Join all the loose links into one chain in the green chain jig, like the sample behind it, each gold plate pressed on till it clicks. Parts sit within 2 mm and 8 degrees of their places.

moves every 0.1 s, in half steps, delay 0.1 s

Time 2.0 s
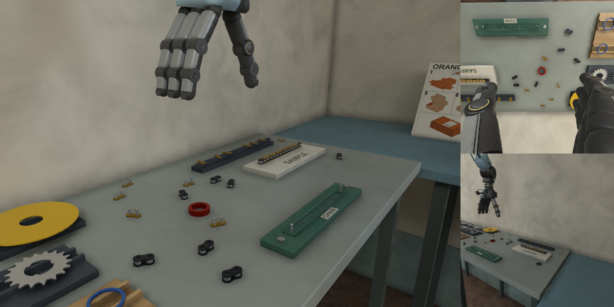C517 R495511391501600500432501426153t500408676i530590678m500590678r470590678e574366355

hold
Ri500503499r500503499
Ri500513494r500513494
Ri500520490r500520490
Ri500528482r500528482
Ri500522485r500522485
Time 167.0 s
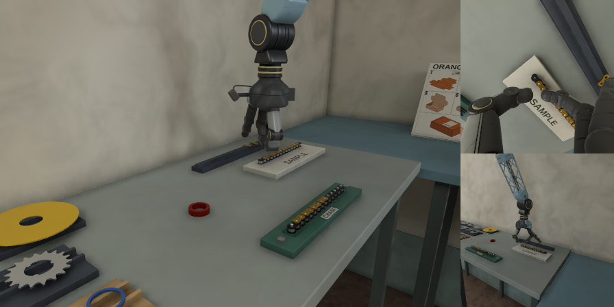C517 R522559459500600499490501599013t500480658i530623659m500517660r470625657e565401400

R463500621502538499500e478568542
R466502613502534499500e481568539
R474502594503530500500e481560531
R479502572503524500500
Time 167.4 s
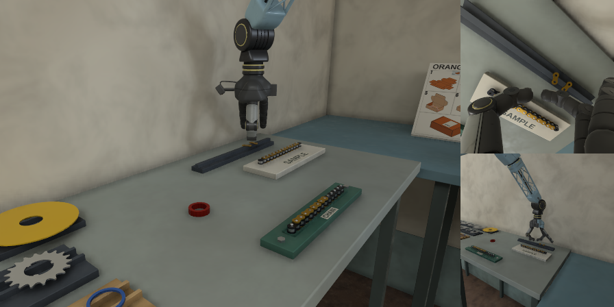C517 R514559483501600499515501599013t500481658i530623659m500517660r470625657e560415408

R486508543501514502500
R494516521
R499514506
R498504501503500500500
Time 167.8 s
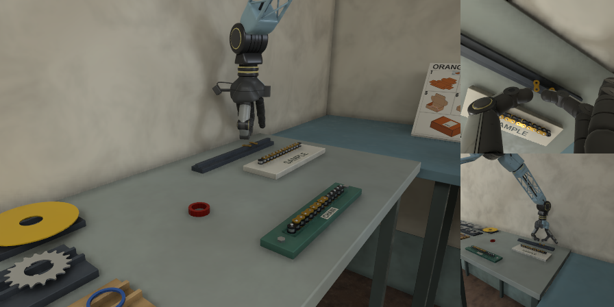C517 R513562489500600499521501598013t500481658i530623659m500517660r470625657e559421411

R499500498
hold
R502502499500498500500
R499512498500492500500
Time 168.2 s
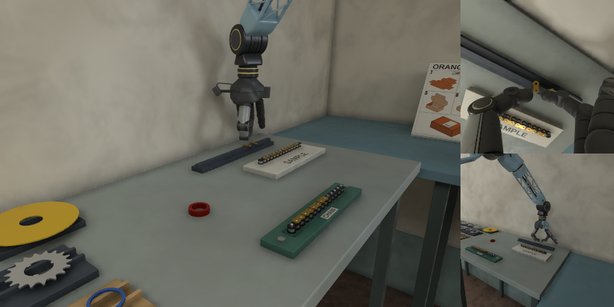C517 R513562489500600500521500598013t500481658i530623659m500517660r470625657e558421411

R499524498500486500500
R500528500500488500500
R503522500t500502499i500502498m500499500
R502512499t500505499m500495500
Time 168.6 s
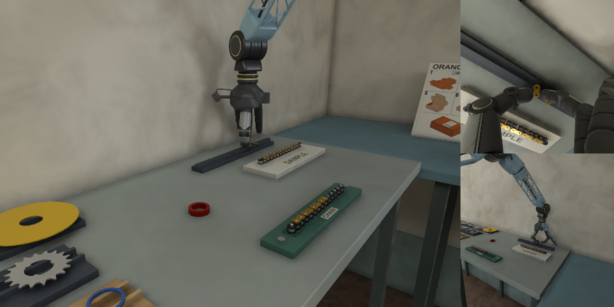C517 R512567489500600500514500599013t500481658i530623659m500517660r470625657e558424412

R500506500t500505500
R500502500t500504500m500495500
Rt500504500m500495500
Rt500500499i500502498m500497498r500499501
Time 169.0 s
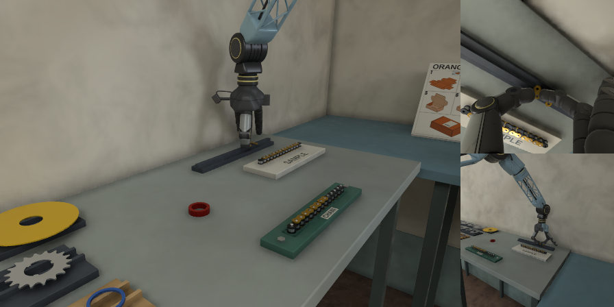C517 R512567488500600500514500599006t500484658i530622660m500513661r470625657e558424412

Rt500501498i500499501m500495497r500495504
Ri500495504r500492507
Rt500503498i500493505m500494497r500492506
R500498500i500493505r500492506
R500480500i500493505r500492506
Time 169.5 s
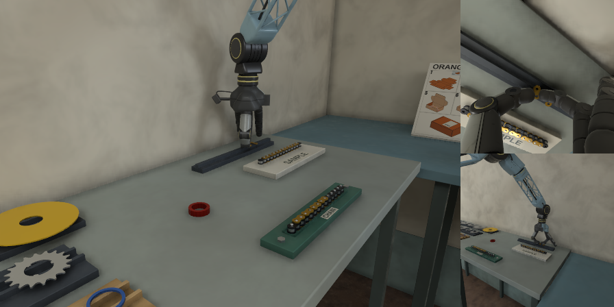C517 R512567488500600500514500599006t500484657i530615665m500513660r470617664e558424412

R502460493500498500500i500492505r500492505
R513448469500490500500t500503499m500496498r500493504
R529452437500478500500i500497502m500497499r500498501
R542470406500468500500r500499500
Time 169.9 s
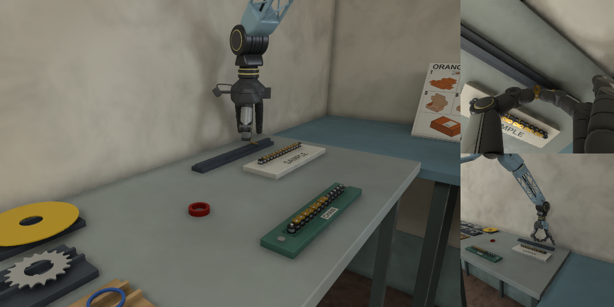C517 R514560484500600500509500600006t500484658i530607670m500513660r470607670e561414408

R551488386500462500500t500502499i500502499r500501499
R553500376499460498500m500496498r500501499
R555500375499458498500t500502499i500500499m500495497r500501500
R555498375499458498500i500499500r500499501
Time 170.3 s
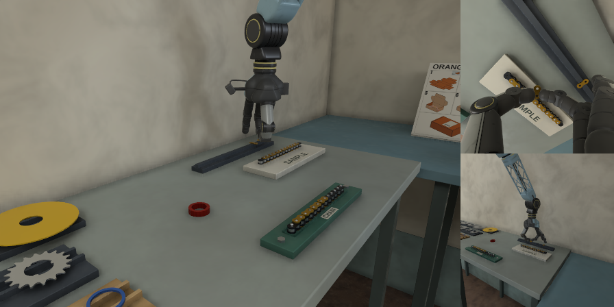C517 R525557461500600501482499598006t500484658i530609669m500513661r470608669e568398399

R555498375497460500500t500503499i500497502m500494497r500496502
R553500376497460500500i500495503r500494503
R554502377499458498500i500494503r500495503
R555500375499458498500r500496502
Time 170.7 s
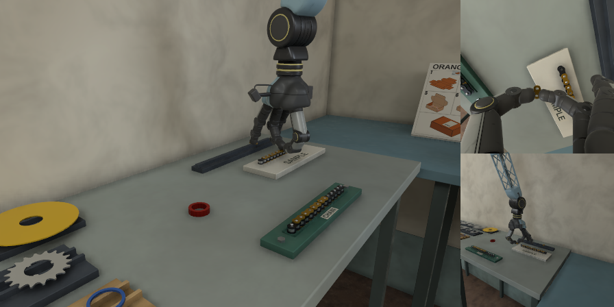C517 R536557436499600501454499589006t500484658i530605671m500512660r470604671e574386390

R553500376499460498500i500497502r500497502
R552500384499462498500
R547502397497466500500
R536510418497474500500
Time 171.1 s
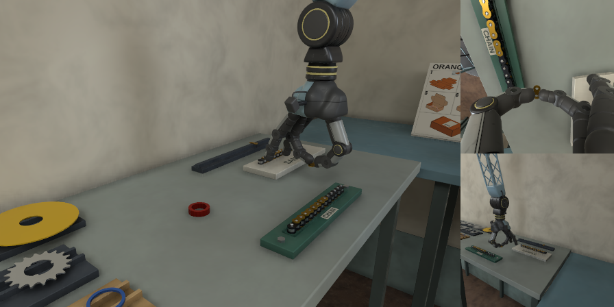C517 R548557411500600501430499572006t500484658i530601673m500512660r470601673e577379382

R525518443499482498500
R513526469499490498500
R504526489499496498500t500503498i500501499m500496498r500501499
R502516499i500505497m500497498r500505497
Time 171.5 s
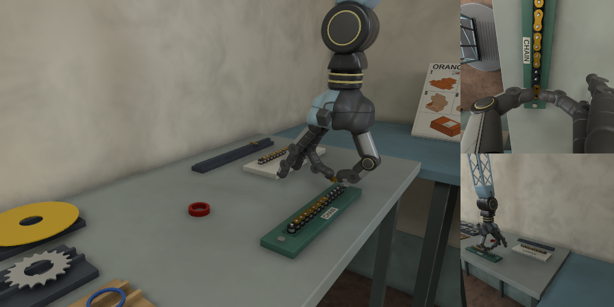C517 R552561400500600500423499563006t500484658i530601674m500512660r470601674e573380382

Ri500507496r500507496
R500500500i500507496r500507496
Rt500502499i500505497r500505497
hold
